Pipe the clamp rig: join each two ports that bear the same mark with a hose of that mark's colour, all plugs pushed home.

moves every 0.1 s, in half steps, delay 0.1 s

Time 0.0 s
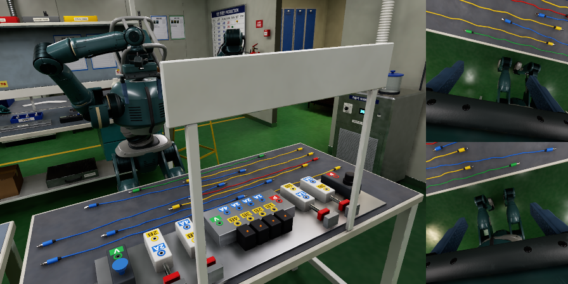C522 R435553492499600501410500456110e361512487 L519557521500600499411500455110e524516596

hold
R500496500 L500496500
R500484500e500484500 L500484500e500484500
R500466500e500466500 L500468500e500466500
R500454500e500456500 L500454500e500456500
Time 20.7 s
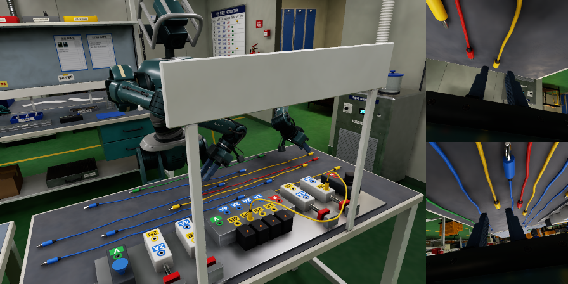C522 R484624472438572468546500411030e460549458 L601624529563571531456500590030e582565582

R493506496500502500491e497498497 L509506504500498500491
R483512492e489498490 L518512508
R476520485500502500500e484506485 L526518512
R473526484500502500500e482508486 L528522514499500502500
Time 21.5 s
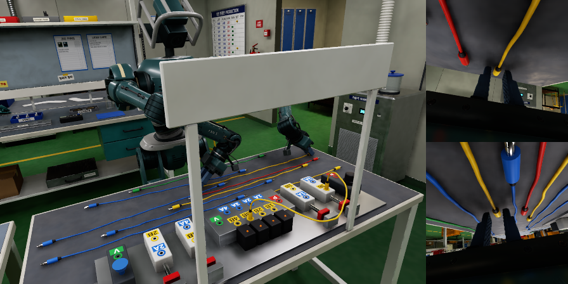C522 R478632468437572470543500410021e456552455 L608631532562572531455500589021e581564584

L500508500
R500506500
hold
R500506500500500500479 L500508500500500502479
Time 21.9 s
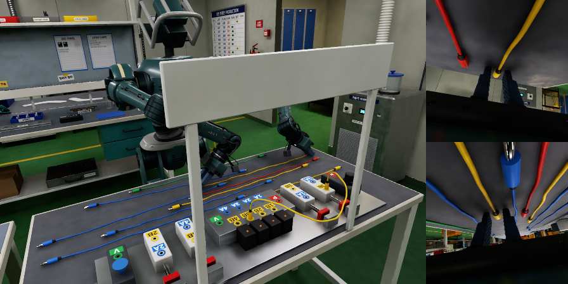C522 R478632468437572470543500410021e456553455 L608631532562572531455501589021e581564584

hold
hold
L499508502
hold
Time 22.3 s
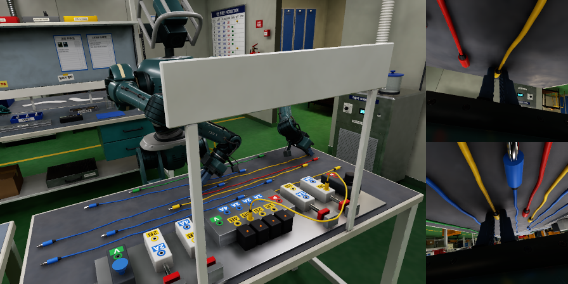C522 R478632469437572470543500410010e456553455 L608631531562572531455501589010e581564584

hold
R501494498499500496500 L499496502
R503480497499502494500 L498484500499498504500
R503454497498504490500 L497458497493496506500
R501436496497510486500 L494440493488492509500
R500428485496516476500e459436469 L491430480481488513500e502478508
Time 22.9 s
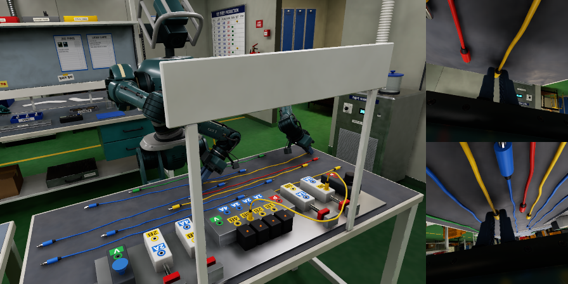C522 R479626468440575470541497409010e453547452 L607625531559575530453502588010e582560586

R502426475494522467500 L487428466474484519500e503470514
R501424463490528459500 L484426454467480525500
R501424456488532453500 L482422445462476528500
R502428452489534449500 L479428441460476529500
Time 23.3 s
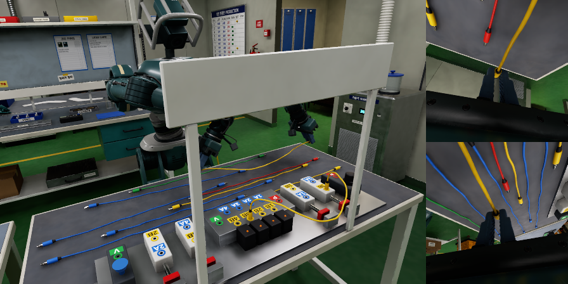C522 R479608461460588475518481404010e438532444 L603608522540590517439513578010e582554587

R506430449489534449500 L480428439458476529500
R510436442487534450500 L480434437458476529500
R517442436487534450500 L481442433458476529500
R524450430487534450500 L484452428458476529500
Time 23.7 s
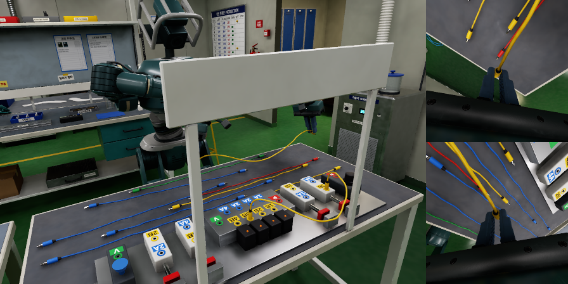C522 R481594448489596473484472406010e418525440 L599593508519598493423519561010e583553586

R527456427487534450500 L483456426458476529500
R528460425487532450500e442496498 L483458424458476529500
R532460422490532451500 L484458421460476529500
R539466416492534452500 L487466415464476528500
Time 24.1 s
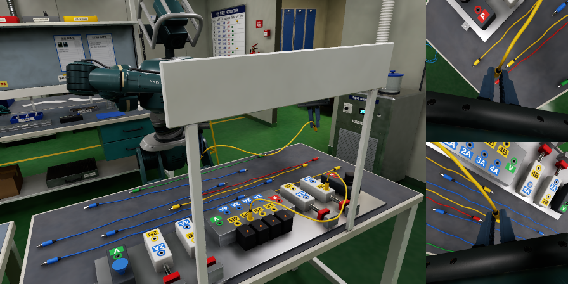C522 R486586434513593465455474414010e405524439 L596585494503595468411517543010e584555582

R550474411493534456500 L487474406468476527500
R562484404497532462500 L486484396473476523500e504530435
R573494403500532467500e542520496 L485492390478478520500
R584504415503528472500e565522498 L476502388485482516500
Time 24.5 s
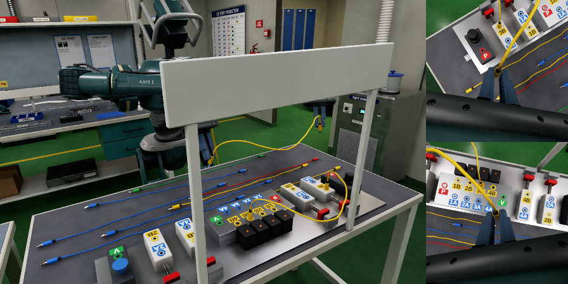C522 R497581415530585457430489430010e407529438 L593580474493585448403507524010e584562569

R591514436503522481500e581526502 L465514393491484515500
R601530466506512490500e604528511 L449528404500490508500
R606542496506506499500 L435540415502496501500
R600554522502502500500 L425552430500498500500
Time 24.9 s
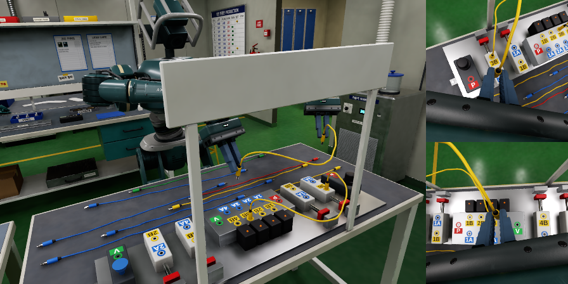C522 R520586403533583456419501441010e428534440 L582585450491583444401499514010e581568550

R590560537495500497500 L421558448494500500500
R573568544487498491500 L424564468486500501500
R557570547483498488500 L432566482478500503500
R537566540483498488500e525530510 L451564494478500503500
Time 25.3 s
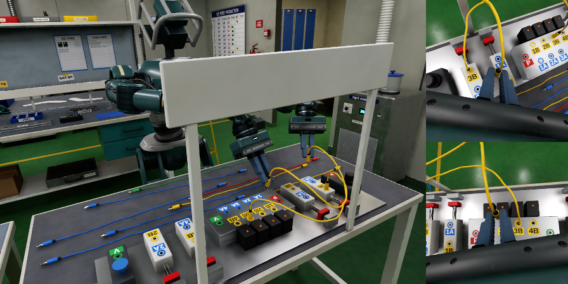C522 R535600411538578450419501441010e441543445 L566598442491577437401499513010e577577548

R522558530485498489500 L468558502480500503500
R508544516489500490500 L484544504486500501500
R502532510492500494500 L492530502492500502500
L498512500496500501500
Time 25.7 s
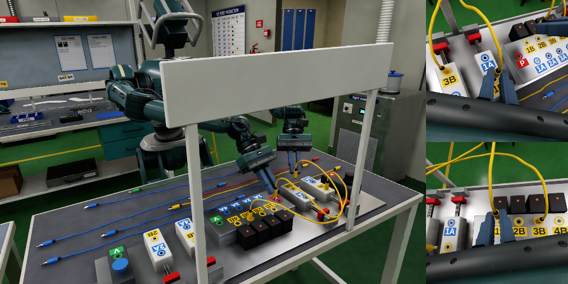C522 R538609415542571444420501441010e443548446 L562607442490570430401499513010e575583554

R500504502
hold
R500500500
L500500500
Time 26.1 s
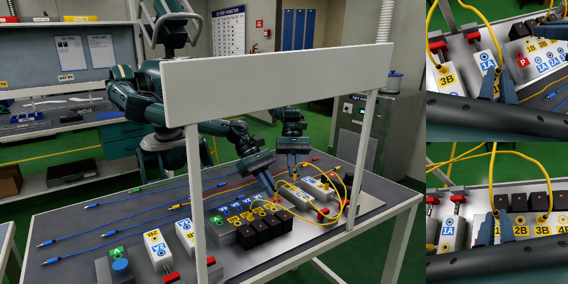C522 R538610415543570443420501440010e443548446 L562608442490569429401499513010e575583555

hold
hold
R498500499
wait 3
R500508500 L498508500
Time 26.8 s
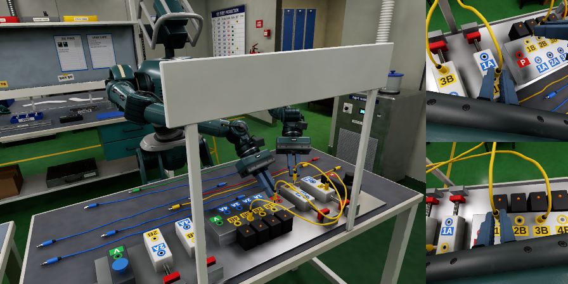C522 R538610415543570443420501440010e443548446 L562608442490569429401499513010e575583555

R500516502 L496514501
R500522502 L496522501
R500524500 L498524500
R500524500 L500524500
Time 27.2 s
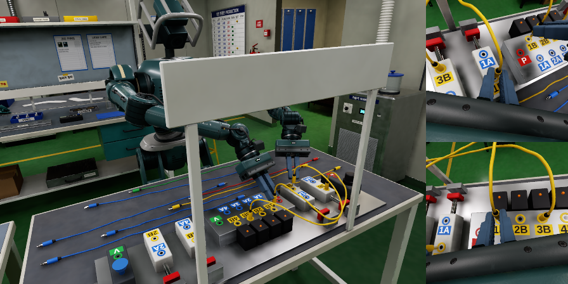C522 R538614415543570443420501441010e444551446 L561612442490569429401499513010e574585555

R500522500 L500522500
R500514500
L500506502
hold
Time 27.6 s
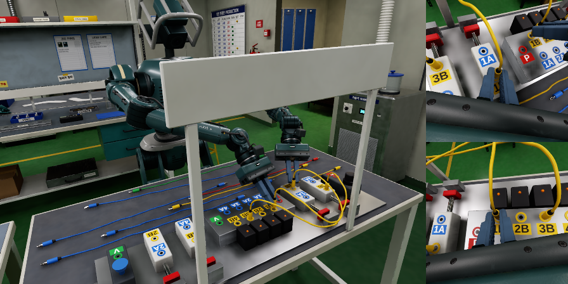C522 R538617415543570443420501440010e444553446 L561615442490569428401499513010e574586556

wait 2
R500510500 L500512502
R500520500 L500520502
R500526500 L500528502
R498524500 L500526502
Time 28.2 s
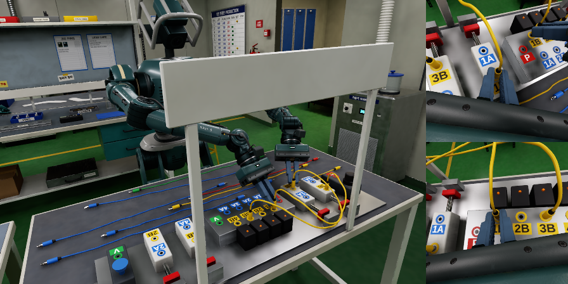C522 R538618415543570443420501440010e444554447 L561616442490568428401499513010e573586556

R498528500 L500530502
R499532502 L500536502
R499532502 L499538504
R499538502 L499538504
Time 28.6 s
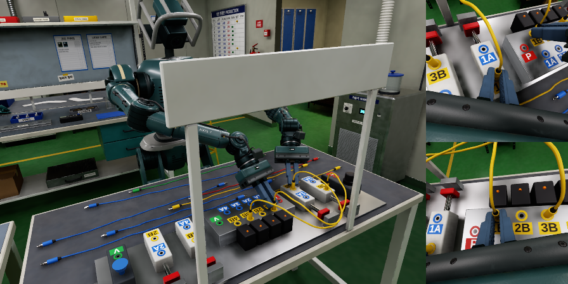C522 R538619415544568442420501440010e444556447 L561617442490567426401500513010e573587557

R499540502 L499542504
hold
hold
hold
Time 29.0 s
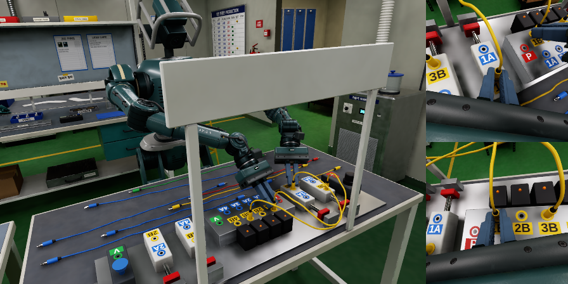C522 R538619415544567441420501441010e444556447 L561617442490566425401500513010e573587557

R499520502 L499524504
R499504502508500506513 L499510504511502501513
R499500502 L499506504
hold
L500496498502500500500
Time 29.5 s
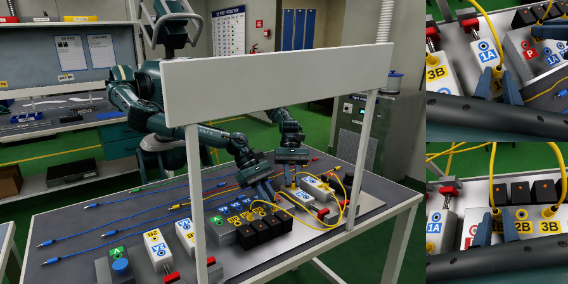C522 R538619416543570443420500440023e444555447 L561618443489569428401499514023e573587557

R498498500 L500498500
R497494505 L501494506
R492486510 L503486514
R483472521500498502500 L505472528501502498500
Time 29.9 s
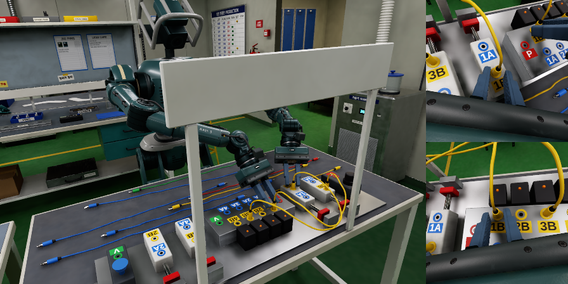C522 R537618416542570443420500441023e443554446 L561617443489569429401499514023e574586557

R475460531501496506500e478460485 L506460540505504497500
R469450541504490516500 L511450551512506491500
R464446544506484525507 L519448557519510487507
R462462536508478533500 L529462559528516481500
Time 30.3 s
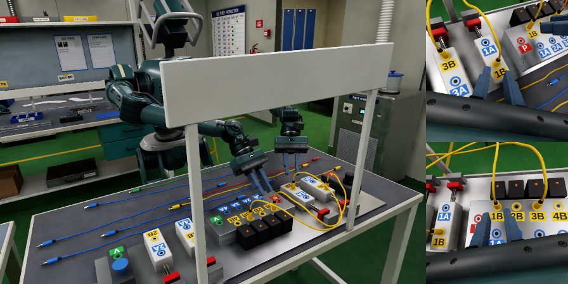C522 R532609423540574447423496436023e438544443 L563608452491574433402503517024e579578563

R462480528510474541500 L540480554533520477500
R462502520512470547500 L551500547539522474500
R465512515513468550500 L559514545540522471500
R464518511513468550500 L562518542540524471500
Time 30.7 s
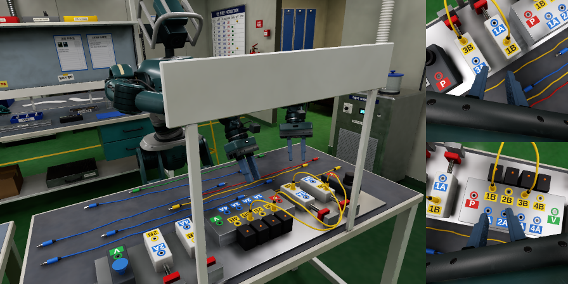C522 R524606429525588459441480422030e438539443 L572605463497589455407514533030e581571561

R463516509513468550500 L565518544542524471500
R461516510513466550500 L565516544542524471500
R461516510513466550500 L562516542542522471500
R463518507513468550500 L562518542540522469500
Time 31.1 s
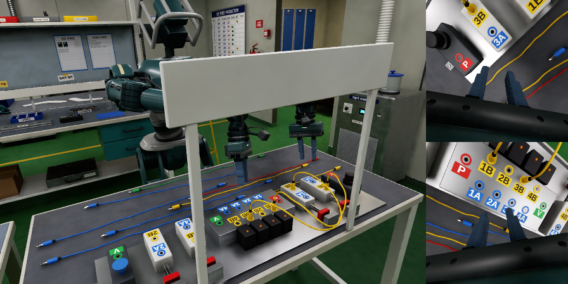C522 R515609431496596472475472407030e444539446 L587609474514598486420519556030e582567555

R463520507513468550500 L562522540540524469500
R465526507511466551500 L561528538540524471500
R465532507511466551500 L559532537540524471500
R466536504513468550500 L557534537540524469500
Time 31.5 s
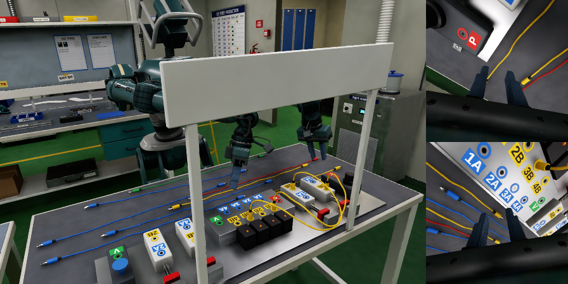C522 R508614433470592476505476403030e453544452 L599614481532594508433517573030e582567551

R466536504513468550500 L556532535540524469500
R470532503512468547500 L553532532538522472500
R472530503509470543500 L551530530535520475500
R480522501506478533500 L539522523528516479500
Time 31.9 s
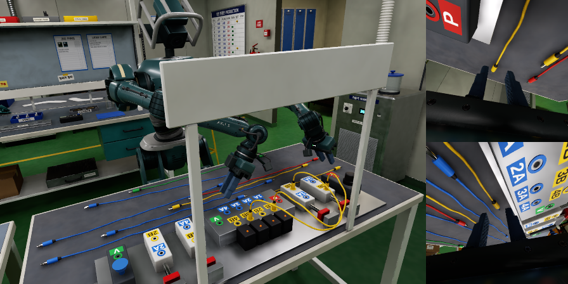C522 R501621433445580474533492406030e462553461 L611621488554580526449506586030e581568548

R486514501505484521500 L524514515517510485500
R494506500503492512500 L510506506509504494500
L503502503
R500500500
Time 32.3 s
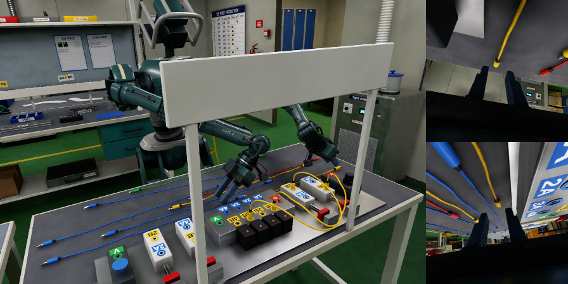C522 R498624434437572471543501410030e465557464 L615623491562572531455500589030e580569547

hold
hold
R494508493500500498491 L509506502500500500491
R485514489500498498500 L517514508
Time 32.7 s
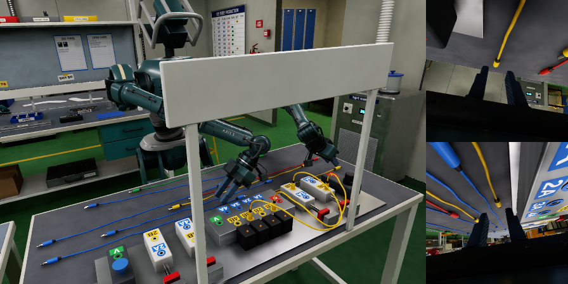C522 R498624434437572470543500410030e464557464 L616623491562572531455500589030e580569548

R477524483500496500500e485498481 L526520512
R475528482 L528524512
R480530485500498500500 L521526509
R490528492 L512526505
